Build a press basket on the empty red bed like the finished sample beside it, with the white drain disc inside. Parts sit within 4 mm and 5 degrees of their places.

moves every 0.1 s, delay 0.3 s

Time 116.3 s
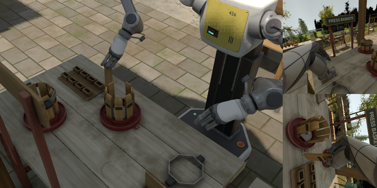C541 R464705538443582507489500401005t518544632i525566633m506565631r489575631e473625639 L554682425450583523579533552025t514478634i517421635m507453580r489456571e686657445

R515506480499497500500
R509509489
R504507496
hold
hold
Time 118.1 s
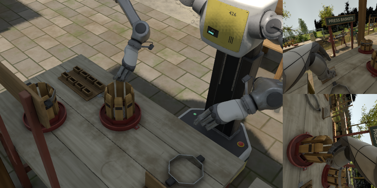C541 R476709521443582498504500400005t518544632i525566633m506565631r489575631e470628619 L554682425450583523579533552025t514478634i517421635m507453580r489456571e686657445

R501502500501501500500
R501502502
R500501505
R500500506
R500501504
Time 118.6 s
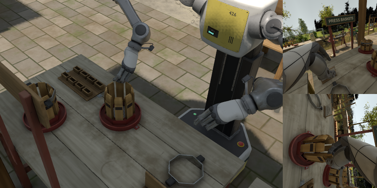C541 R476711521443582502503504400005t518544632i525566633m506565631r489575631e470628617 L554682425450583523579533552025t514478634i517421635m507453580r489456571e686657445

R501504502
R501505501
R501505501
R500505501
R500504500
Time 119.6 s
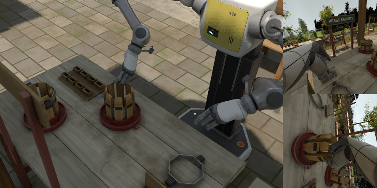C541 R476716522443582502503504400005t518544632i525565633m506565631r489575631e469631617 L554682425450583523579533552025t514478634i517421635m507453580r489456571e686657445

R500504501
hold
hold
hold
Rt501507498i499496499m500497499 L501501508496503500500
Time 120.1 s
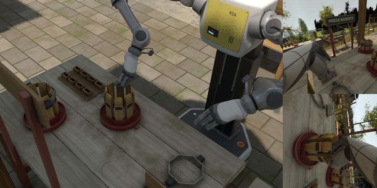C541 R476718522443582502502504400005t518544632i525565633m506565631r489575631e468633616 L554682425450583523579533552025t514478634i517421635m507453580r489456571e686657445

R500499501t500501500i500499500m500499500 L502503514492507499500
R501498501t500499500i500501500m500501500r500501500 L502504517490510498500
R501496501e501494497 L502504517489512498500
R500486501t500500499i500501500m500501500r500502500 L502505517487514497500
R501474499t500499500i500501500m500501500r500502500 L502504517485515497500
R505461493500499500500t499495500i500505500m500505500r500505500 L502504518484516496500
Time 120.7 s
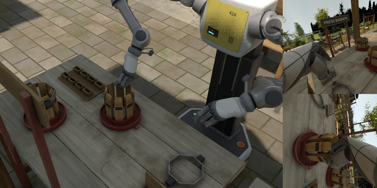C541 R476718522444583502502504400007t517542633i525566633m507566631r489575631e468633616 L554684429453586519583537541025t514478634i517421635m507453580r489456571e687656445

R510454483501497499500t497484501i500512501m500512502r500508500 L502504518485516496500
R519461466501493498500t497484501i500512502m500512503e510468472 L502504517485516496500
R527473450501490497500t498487501m500509503r500503500 L502504516485517496500
R531486442502488496500t499493501m500503502r500499500 L502505516485517496500
R532494440502487495500i500500501r500498500e513491444 L502505517486517497500
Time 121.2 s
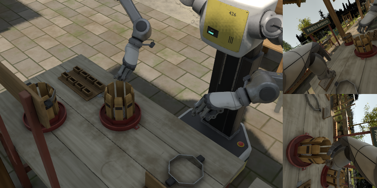C541 R478703518444583501505504400019t516536633i525572633m507571631r489581631e471622615 L555687438462592506593538506025t514478634i517421635m507453580r489456571e686652444

R532497440501486495500m500499501r500497500 L503505518486518498500
R532497440500486496500i500499500r500497500 L503504518487518499500
R532498440499487496500r500497500 L503504518487518499500
R532499440498487495500e523504449 L503505517487518499500
R531499441498487495500 L503505517487518499500
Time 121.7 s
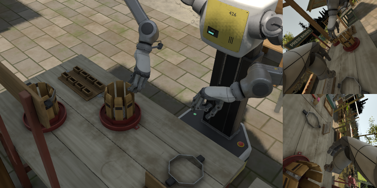C541 R494696487451587493527507404041t514523634i525580636m507580635r489583631e478613588 L557690445467594491590528467025t514478634i517421635m507453580r489456571e683650443

R530499442497487496500 L502504518487518499500
R528498447497488496500 L503505518487517499500
R524499454498491497500e534502459 L503505518488515499500
R519499463498494498500e532502465 L503505518490513500500
R515499472 L502504517492510500500
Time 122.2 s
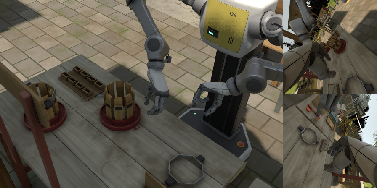C541 R512696454461590482549503413040t514522634i525579635m507579635r489580631e492613562 L558693453464591480573514434025t514478634i517421635m507453580r489456571e680650442

R508499485 L501503511495506499500
R502499496
hold
L500499502
hold
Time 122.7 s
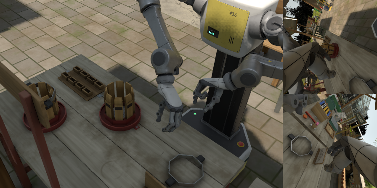C541 R522696435467591477557500418040t514522634i525579635m507579635r489580631e506614546 L559696461460587472558501418025t514478634i517421635m507453580r489456571e678651441

hold
L500499502
R500500503 L499499503
hold
hold
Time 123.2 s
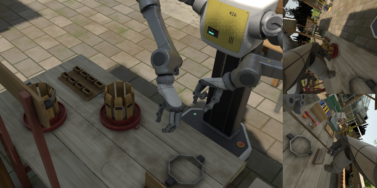C541 R522695435466591476557500418040t514522634i525579635m507579635r489580631e506614546 L559696461460587473557501418025t514478634i517421635m507453580r489456571e678651441

hold
hold
Rt499496501i499505502m500496498r500499500
Rt498487502i497516503m499481486r499485493
Rt496476501i495525501m499471467r499468474
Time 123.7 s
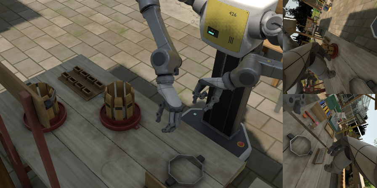C541 R522696435466591476557500418040t514522634i525579635m507579635r489580631e506614546 L559696461460587473557501418025t514478634i517421635m507453580r489456571e678651441

Rt496473498i494526497m500473457r500465452
Rt497480497i494517496m501486464r499480454
Rm501497478r501494470
hold
Rm500501495r501500494
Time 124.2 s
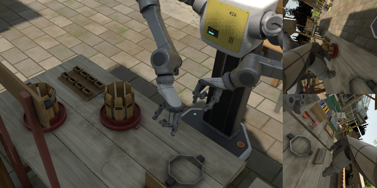C541 R522696435466591476557500418061t510500636i520604637m505550604r488548605e506614546 L559696461460587473557501418025t514478634i517421635m507453580r489456571e678651441

Rr501501495
B507504504
B518511511
B529518517
B535522520
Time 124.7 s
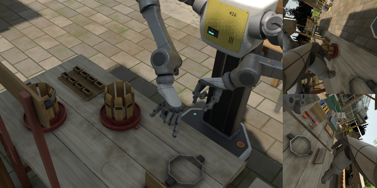C541 R522696435466591476557500418073t509490633i516612634m506547581r489543573e506614546 L559696461460587473557501418025t514478634i517421635m507453580r489456571e678651441

B535522520
B527517516
B514508509
hold
hold
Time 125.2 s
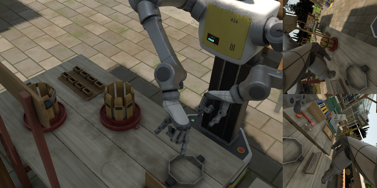C541 R527697411468591475562500422074t509490633i516612634m506547580r490543571e505615523 L562697440462588471562501422025t514478634i517421635m507453580r489456571e682651428

L499498503499500500500
hold
hold
hold
hold
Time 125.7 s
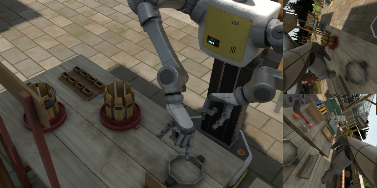C541 R529695409468591473563500423074t509490633i516612634m506547580r490543571e504614518 L564695438462587469563500423025t514478634i517421635m507453580r489456571e684651425

hold
hold
hold
hold
hold
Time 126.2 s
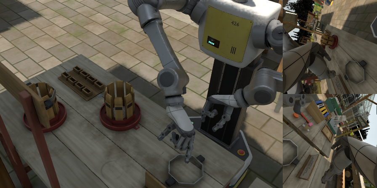C541 R529696407468591474563500423074t509490633i516612634m506547580r490543571e504614517 L564696437462587469563500423025t514478634i517421635m507453580r489456571e684651425

hold
hold
hold
hold
hold
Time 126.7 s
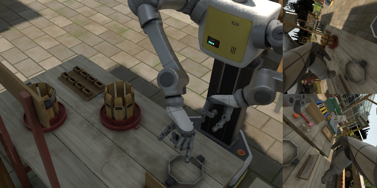C541 R529696407468591474563500423074t509490633i516612634m506547580r490543571e504614517 L564696436462587469563500423025t514478634i517421635m507453580r489456571e684651425

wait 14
R501510503t501504501i500494501 L500508503
R501522504t501507501i500490501 L500517503
R500529505500500499500t502510501i500488501 L500524503499500501500
R500530505501500499500t502510500i500489500 L500529504
R501531505501500499500t502510500i500490500 L501532505499500501500
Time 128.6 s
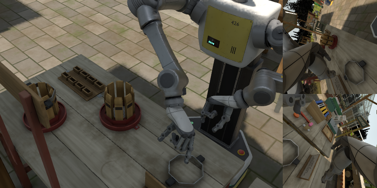C541 R529699408468591474563500423070t509492634i516608635m506547580r490543571e504615517 L564698437462587469563500423025t514478634i517421635m507453580r489456571e684652425

R501531505t502509500i500490500 L502534505
R500530505500500499500t502510500i500489500 L501536506499500501500
R500530505t502510500i500489500 L500536505498500501500
R500531505500500499500t502510500i500494500 L501536505498499501500
R501531504501500499500t502510500i500495500e502524496 L501535505499499502500
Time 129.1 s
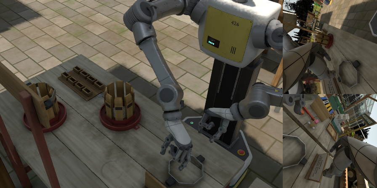C541 R529716409469592475563500423046t511507634i516591635m506547580r490543571e500629516 L564715438461586469563501423025t514478634i517421635m507453580r489456571e684662426

R501530504t500499500i500498500 L501536505499500502500
R501530504500499499500t500503499i501492499m500500498r500500499 L501535504
R500531504500499499500t500498500i500498500m501500500r499500500 L501533504
R500531504500500499500t501503500m500500501 L500531503499500500500
R500530504t500500501i499501500m500500501r500500501 L500527502
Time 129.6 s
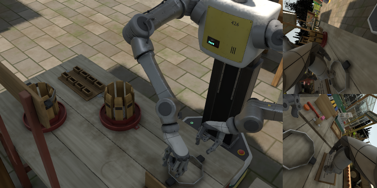C541 R530733411471593477563500423030t513518634i516581635m506547580r490543571e498644515 L564735440459585467564501423025t514478634i517421635m507453580r489456571e685677429

R500529503500500500500t500507499i500493499m500500499r500500499 L501524502
R500526502t500501500i499500500m499500500r500500501 L501519502
R500520502t500503499i500499500m500500501 L500514502
R500511502t500500501i500504501m500500501r500500501 L500507501
hold
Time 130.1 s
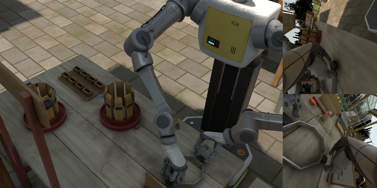C541 R530750412472593477564500423023t514522634i517576635m507547579r489543571e498659515 L564751440459585466564500423025t514478634i517421635m507453580r489456571e685688433

hold
hold
Rt501503500i500498500 Lt500498500i500502500
Rt501507500i500495500 L500500501499500500500t501495500i500505500
hold
Rt501506500i500494500 Lt501496500i500506500
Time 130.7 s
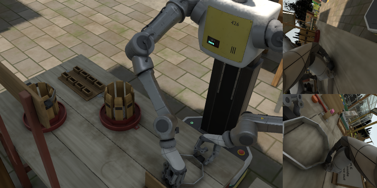C541 R530754412472593477564500423024t514523635i516578635m507547580r489543572e499665515 L564754440458584466564500423025t514478634i516421635m507453580r489456571e684690434

Rt501505500i500494500 Lt500497500i500506500
Rt501505500i500494500 Lt500497501i500506500
Rt500500499i500493500 Lt501497500i501507499
Rt501506498i501493498 Lt501496500i501508499
Rt502517495i503483495m500500497r500500497 Lt500499500
